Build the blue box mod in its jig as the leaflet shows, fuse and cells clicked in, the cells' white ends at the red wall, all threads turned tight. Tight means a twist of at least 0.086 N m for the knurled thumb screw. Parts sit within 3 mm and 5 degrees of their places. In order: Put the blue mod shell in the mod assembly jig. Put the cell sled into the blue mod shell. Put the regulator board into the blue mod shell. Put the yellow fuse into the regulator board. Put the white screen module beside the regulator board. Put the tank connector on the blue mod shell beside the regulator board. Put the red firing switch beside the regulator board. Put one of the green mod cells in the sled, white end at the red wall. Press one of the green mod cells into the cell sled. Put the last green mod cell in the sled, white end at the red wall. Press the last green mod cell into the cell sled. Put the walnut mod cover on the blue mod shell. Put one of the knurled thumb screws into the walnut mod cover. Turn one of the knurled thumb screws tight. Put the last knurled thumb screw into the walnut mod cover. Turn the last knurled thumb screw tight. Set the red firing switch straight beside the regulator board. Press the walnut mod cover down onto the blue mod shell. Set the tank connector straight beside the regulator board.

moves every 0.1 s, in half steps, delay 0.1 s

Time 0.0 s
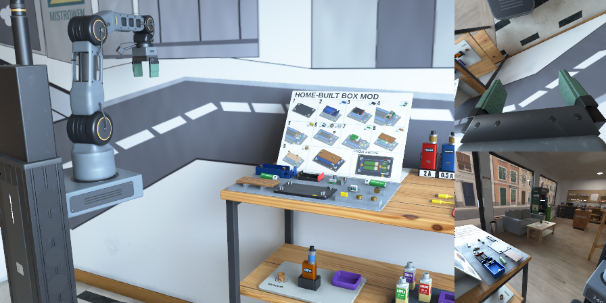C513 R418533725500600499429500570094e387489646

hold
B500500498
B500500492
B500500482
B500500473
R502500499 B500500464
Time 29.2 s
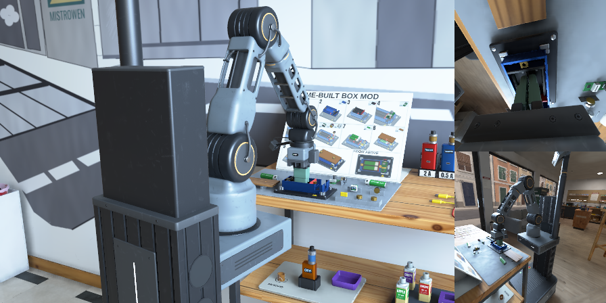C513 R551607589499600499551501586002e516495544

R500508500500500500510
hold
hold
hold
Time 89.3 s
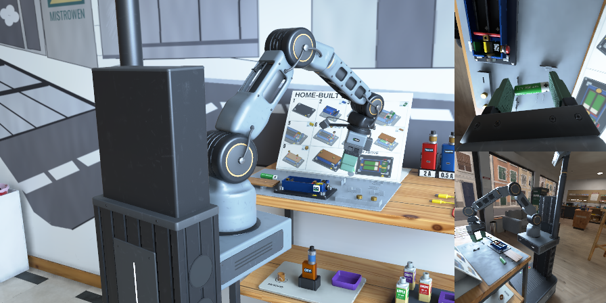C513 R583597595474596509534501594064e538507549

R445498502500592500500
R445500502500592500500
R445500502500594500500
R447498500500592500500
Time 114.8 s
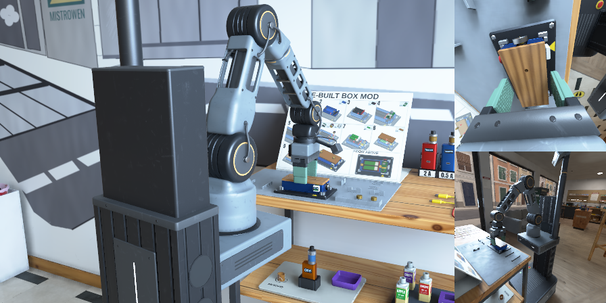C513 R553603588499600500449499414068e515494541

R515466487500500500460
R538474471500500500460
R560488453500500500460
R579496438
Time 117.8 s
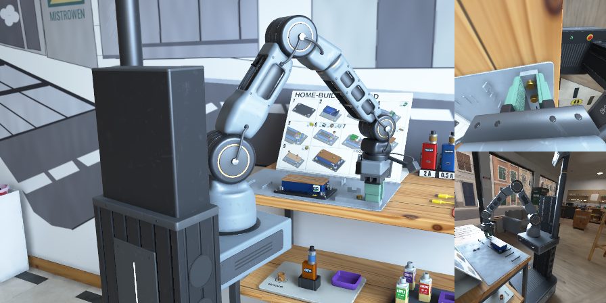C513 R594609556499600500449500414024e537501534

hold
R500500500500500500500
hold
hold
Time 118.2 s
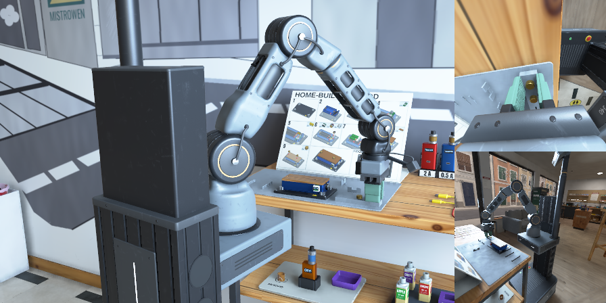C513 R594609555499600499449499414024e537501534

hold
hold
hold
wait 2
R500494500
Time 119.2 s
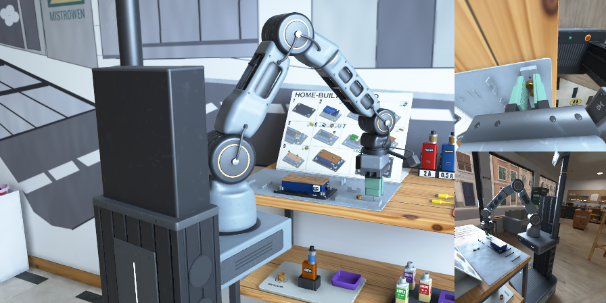C513 R594604556500600500449499414014e535500533

R460450530
R430470551
R409486568
R395496577
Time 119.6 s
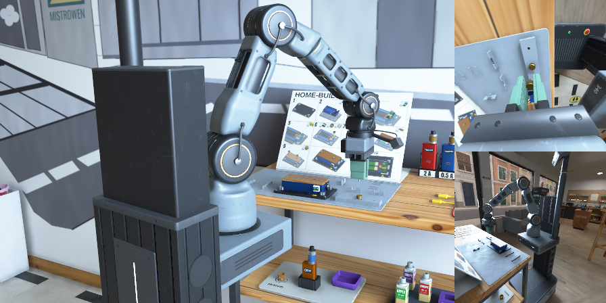C513 R583595564500600499449499414014e524495533

R394500578
R390502581
R392502580
R395500577
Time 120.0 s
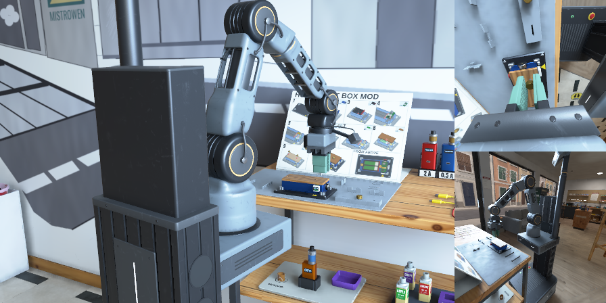C513 R560595581500600499449499414014e514492535

R405500571
R432500552
R457502532
R480506516
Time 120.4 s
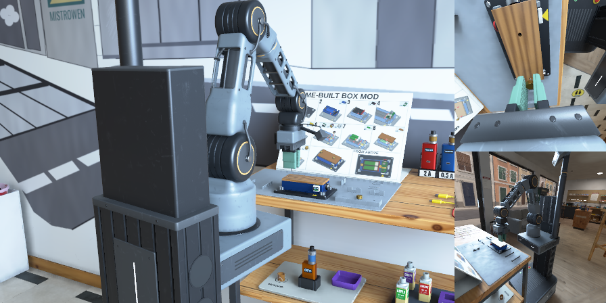C513 R543595593500600499449499414014e508491538

R493510507
R499512503
R502510499
R502508499
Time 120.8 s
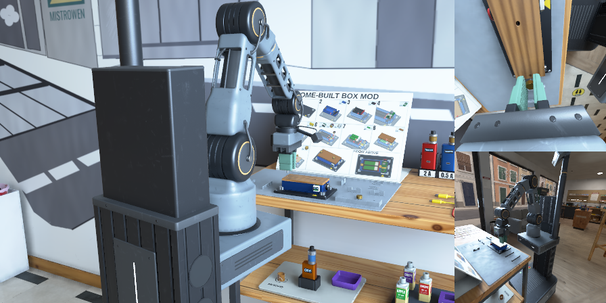C513 R541597595500600499449499414014e509492539

R500506500
hold
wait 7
R502502499
R502504499
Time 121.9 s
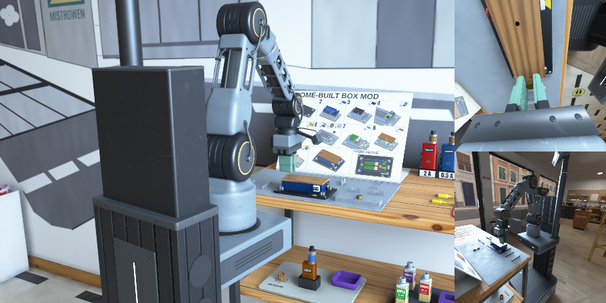C513 R541598595500600499449499414014e509492540

R502508499
R500510500
R500510500
R500510500
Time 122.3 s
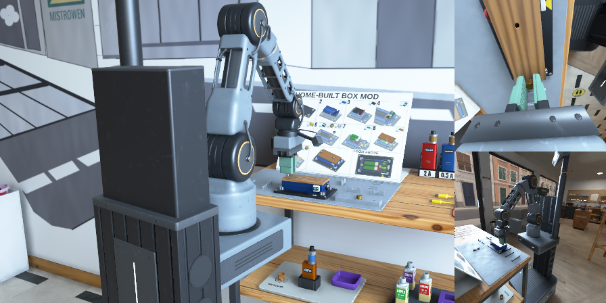C513 R541600595500600499449499414014e510493541

R500510500
R500510500
R500508500
R500500500
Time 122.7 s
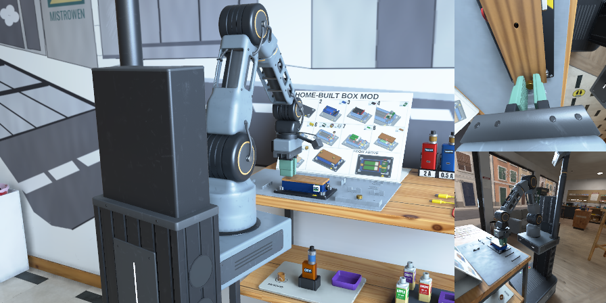C513 R541601595500600500449499414014e510493542

hold
hold
hold
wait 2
R499500498500524500500
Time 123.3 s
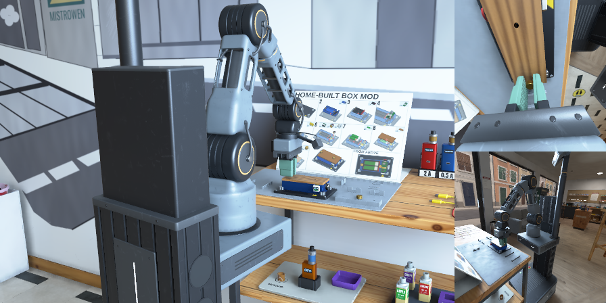C513 R541601595500600499449499414014e510493542

R499500498501554502500
R500500500501584502500
R500500500500606500500
R500500500498616501500
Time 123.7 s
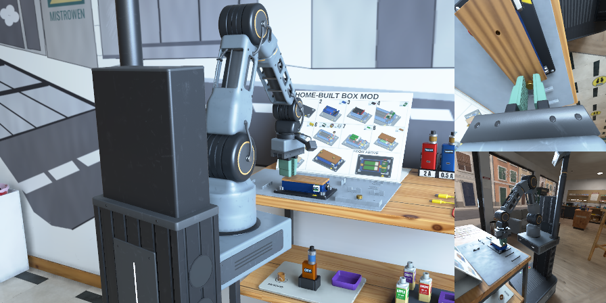C513 R541601595499600500422499438014e510493542

R500500500498618501500
R500500500498620501500
R500500500500620500500
R498500501500622500500
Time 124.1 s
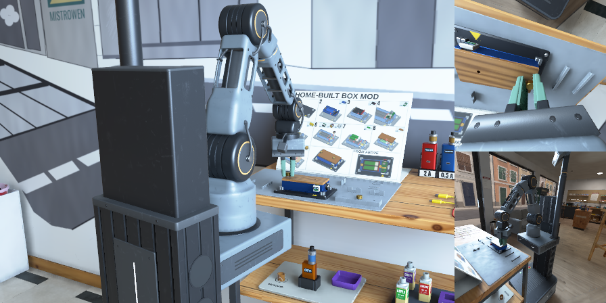C513 R541601595499600500402499520014e510493542

R498500501500614500500
R500500500500588500500
R500500500500556500500
R500500500500542500500
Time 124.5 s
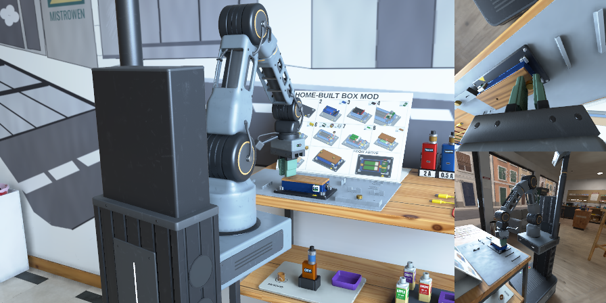C513 R541601595500600500446500584014e510493542

R500500500500540500500
R500500500500540500500
R500500500500546500500
R500500500500572500500
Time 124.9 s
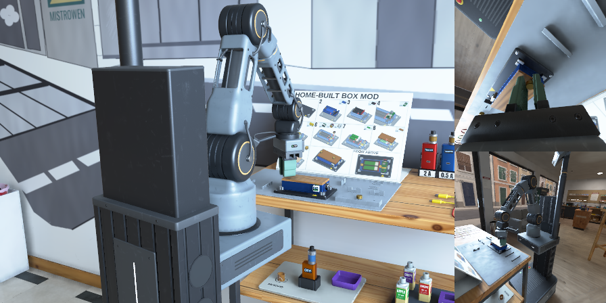C513 R541601595500600500474500597014e510493542

R500500500500602500500
R500500500501616502500
R500500500501620502500
R500500500498620501500
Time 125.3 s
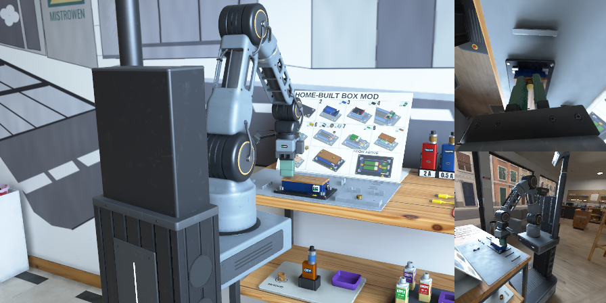C513 R541601595500600500540500591014e510493542

R500500500498622501500
R500500500500620500500
R500500500500616500500
R500500500498598501500
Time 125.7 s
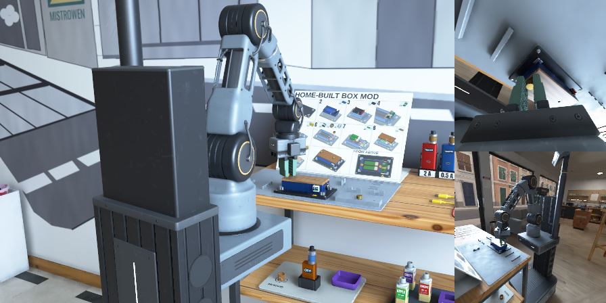C513 R541601595500600500596500527014e510493542

R501500502498572501500
R500500500500540500500
hold
hold
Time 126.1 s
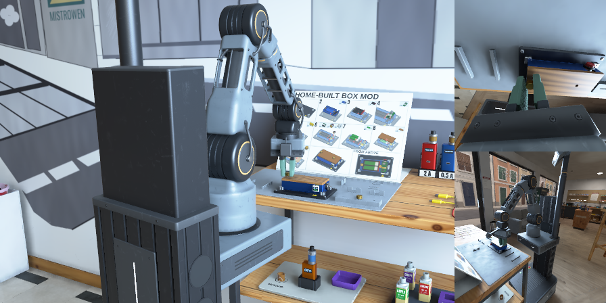C513 R541601595499600499596500473014e510493542

hold
R500500500500494500510
R500500500500486500507
R500500500500466500500
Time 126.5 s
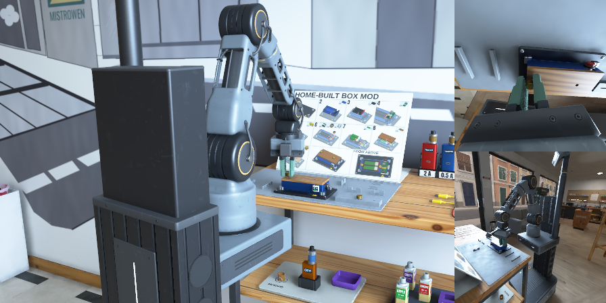C513 R541601595499600499597500475014e510493542

R500500500500444500500
R502500499500418500500
R502500499500396500500
R500500500500388500500
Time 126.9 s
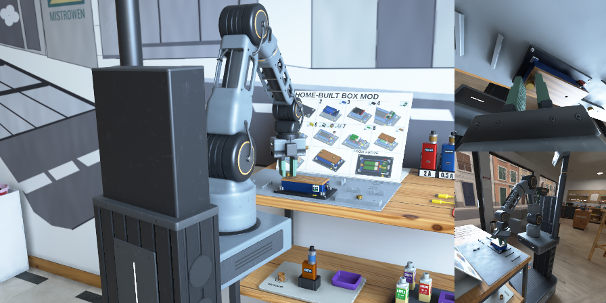C513 R541601595500600499597501523021e510493542

R500500500501384502500
R500500500501384502500
R500500500502384499500
R500500500502386499500
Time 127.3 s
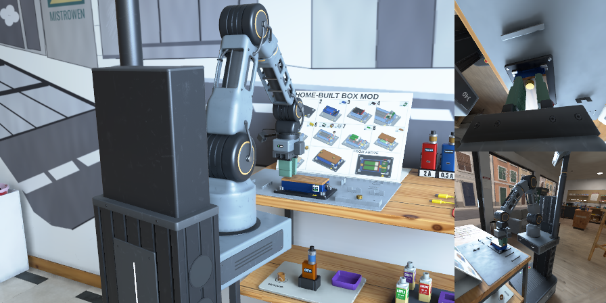C513 R541601595499600500547501588021e510493542

R500498500500384500500
R500500500500384500500
R500500500500386500500
R500500500500386500500
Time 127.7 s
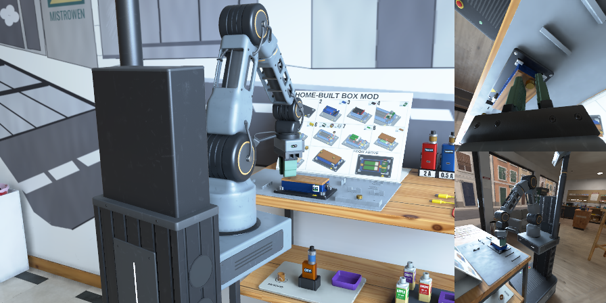C513 R541601595499600500465500594021e510493542

R500500500500384500500
R500500500502386499500
R500500500502386499500
R502500499500386500500
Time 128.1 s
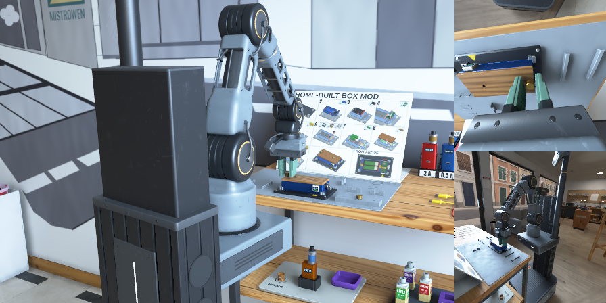C513 R541601595499600500406499535021e510493542

R500500500500384500500
R500500500500384500500
R500500500502384499500
R500500500502386499500
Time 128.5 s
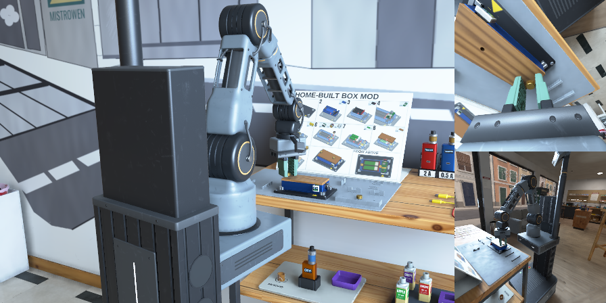C513 R541601595499600500412499452021e510493542

R500500500500384500500
R500500500499384498500
R500500500500386500500
R500498500500386500500
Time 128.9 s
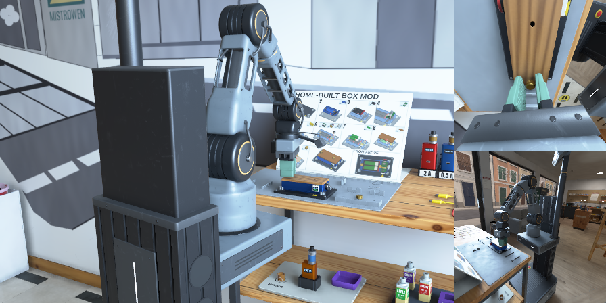C513 R541601595500600499479499402021e510493542

R500500500502390499500
R500500500502410499500
R500500500500436500487
hold
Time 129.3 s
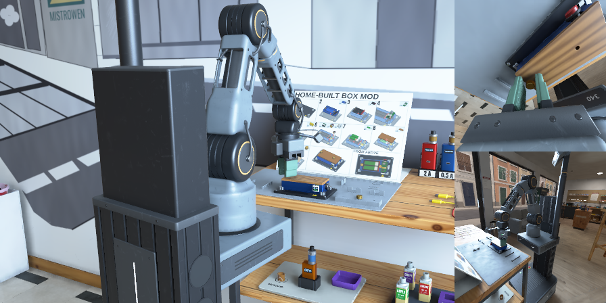C513 R541601595500600500549500413021e510493542

R500500500500502500500
R499500498500532500500
R500500500500556500500
R500500500500582500500
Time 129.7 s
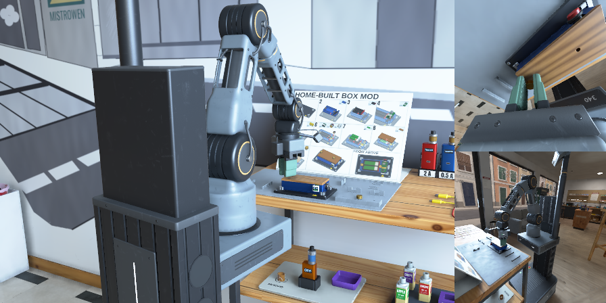C513 R541601595500600500542500409014e510493542

R500500500500602500500
R500500500500614500500
R500500500500616500500
R500500500501614502500
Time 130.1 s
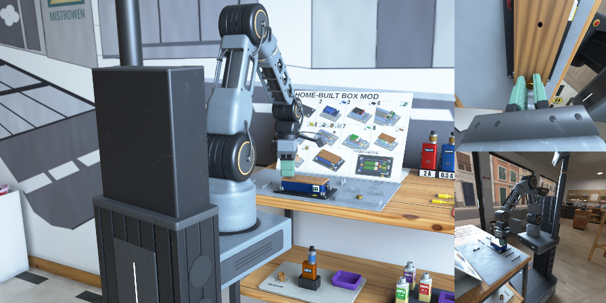C513 R541601595500600500468500405014e510493542

R500500500501616502500
R500500500498616501500
R500500500498616501500
R500500500500616500500
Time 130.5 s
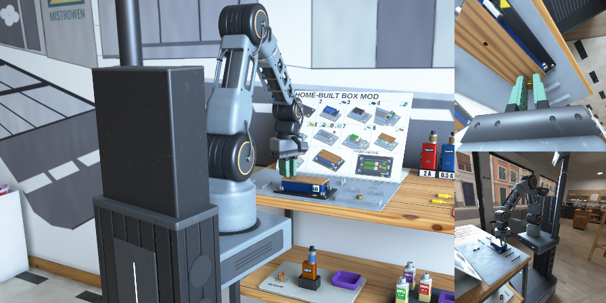C513 R541601595499600500408499462014e510493542

R500500500500616500500
R500500500498614501500
R500500500499614503500
R500500500501616502500
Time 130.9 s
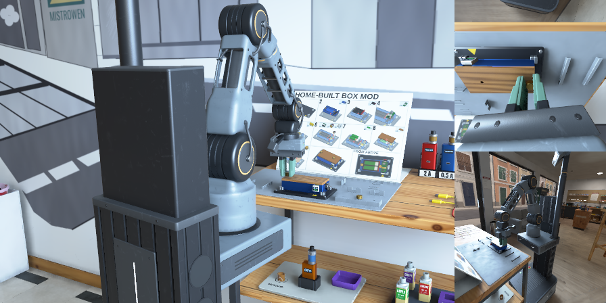C513 R541601595500600499410500544014e510493542

R500500500500616500500
R500500500500616500500
R500500500500616500500
R502500499500614500500
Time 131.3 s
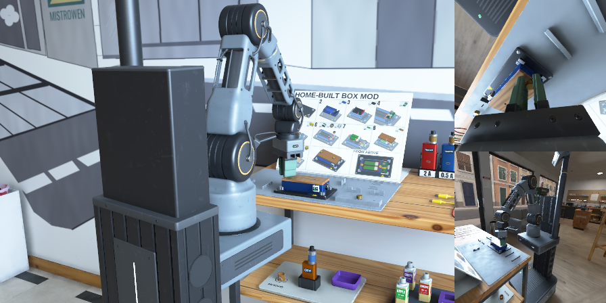C513 R541601595500600500475500597014e510493542

R502500499500614500500
R500500500498616501500
R500500500498616501500
R500500500500614500500
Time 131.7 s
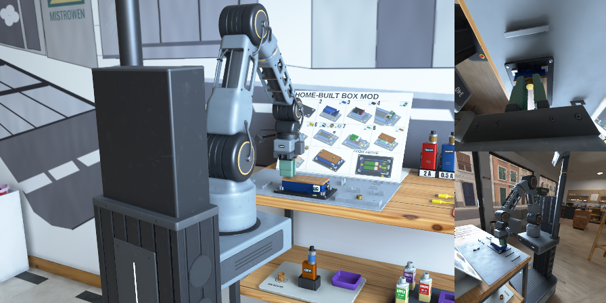C513 R541601595499600499556501583014e510493542

R500500500500616500500
R500500500500616500500
R500500500500612500500
R500500500501592502500
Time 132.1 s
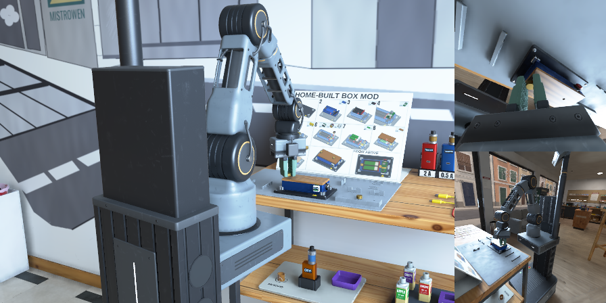C513 R541602595500600500599500512014e510493542

R500500500501566502500
R500500500500536500500
R500500500500512500500
hold
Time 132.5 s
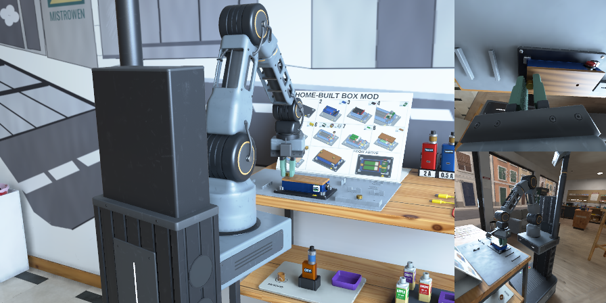C513 R541602595500600500596500472014e510493542

hold
R500500500500494500510
R500500500500486500507
R500500500500466500500
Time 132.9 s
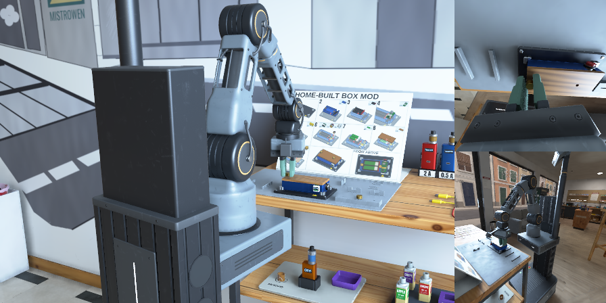C513 R541602595500600500597500474014e510493542

R500500500500444500500
R500500500500418500500
R500500500500396500500
R500500500500386500500
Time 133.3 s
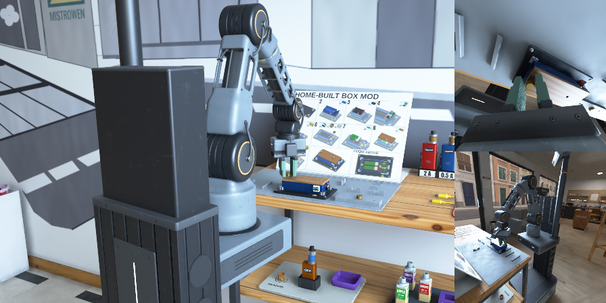C513 R541602595499600500598501522021e510493542

R500500500500386500500
R500500500500384500500
R500500500500386500500
R500498500502386499500
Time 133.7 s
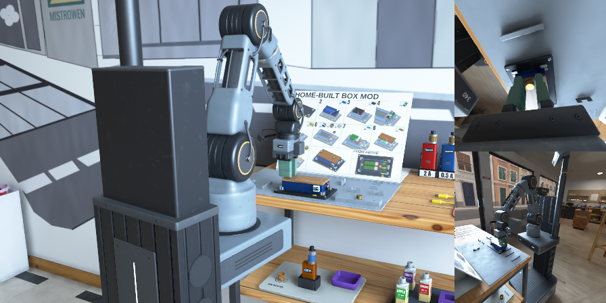C513 R541602595499600500548501588021e510493542

R500498500502384499500
R499500498500384500500
R500500500500384500500
R500500500500386500500
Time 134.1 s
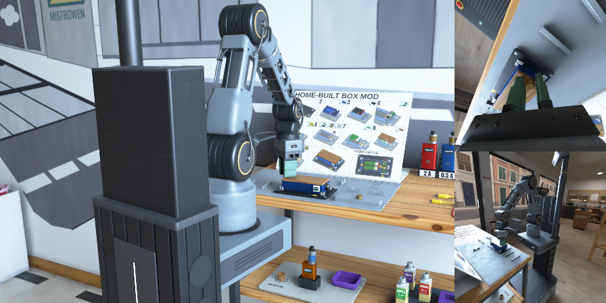C513 R541601595499600500465500594021e510493542

R500500500500386500500
R500500500500384500500
R500500500500384500500
R500500500502386499500
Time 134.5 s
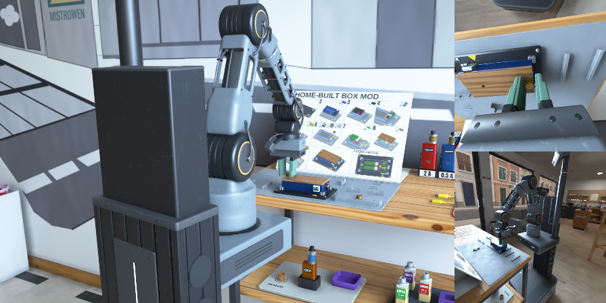C513 R541601595499600500407499535021e510493542

R500500500502386499500
R500500500500384500500
R500500500500384500500
R500500500500386500500
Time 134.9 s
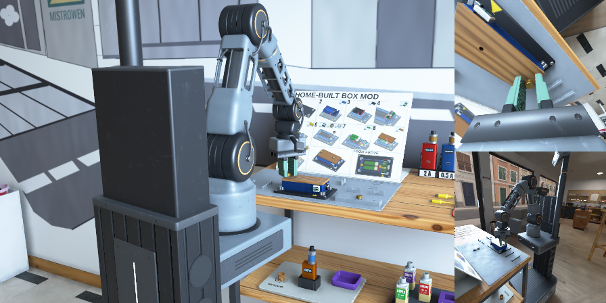C513 R541601595499600500412499453021e510493542

R502500499502386499500
R500500500502384499500
R500500500500386500500
R500500500500386500500
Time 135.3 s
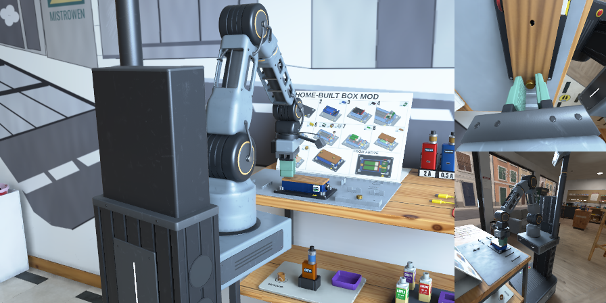C513 R541601595499600500478500402021e510493542

R500500500502390499500
R500500500502408499500
R500500500500434500487
hold
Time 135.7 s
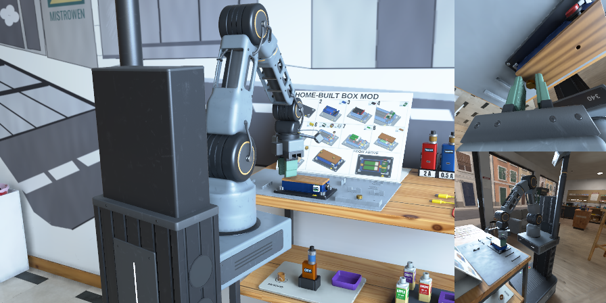C513 R541601595499600500549500413021e510493542

R500500500500502500500
R500500500500532500500
R500500500500556500500
R500500500500584500500
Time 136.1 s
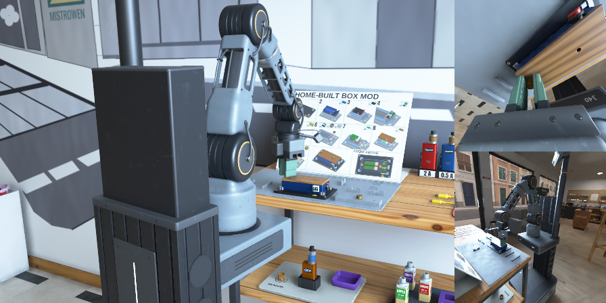C513 R541602595499600500542500409014e510493542

R500500500500604500500
R500500500498614501500
R500500500498616501500
R500500500500614500500
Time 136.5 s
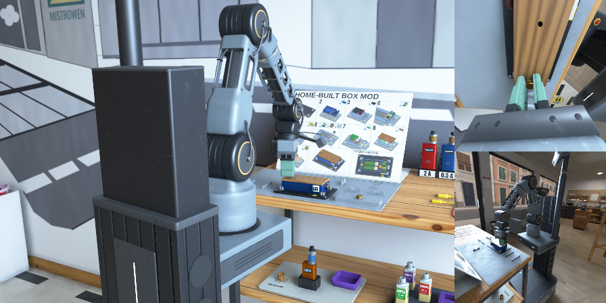C513 R541602595499600500467500406014e510493542

R500500500500614500500
R500500500498616501500
R500500500498614501500
R500500500498614501500
